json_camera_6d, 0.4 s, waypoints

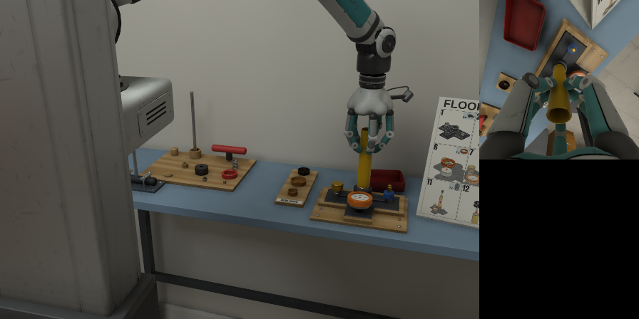R 310 -33 1197, 2 92 38, -64 30 -71, 25, tips 0 -21 146, 21 -3 146, 15 14 146, -9 18 146, -19 -7 146. Base. Camera 1356, -2 -92 -38
{"arm": {"position": [0.310, -0.033, 1.197], "rotation": [0.768, 0.234, -0.597, -0.641, 0.304, -0.705], "gripper": 0.025, "thumb": [0.000, -0.021, 0.146], "index": [0.021, -0.003, 0.146], "middle": [0.015, 0.014, 0.146], "ring": [-0.009, 0.018, 0.146], "little": [-0.019, -0.007, 0.146]}, "base": [0.000, 0.000, 0.000]}

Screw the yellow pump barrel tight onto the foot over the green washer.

{"arm": {"position": [0.310, -0.034, 1.197], "rotation": [0.757, 0.239, -0.608, -0.653, 0.299, -0.696], "gripper": 0.010, "thumb": [0.001, -0.007, 0.139], "index": [0.005, 0.005, 0.136], "middle": [-0.005, 0.005, 0.135], "ring": [-0.008, -0.005, 0.135], "little": [0.002, -0.007, 0.135]}, "base": [0.000, 0.000, 0.000]}
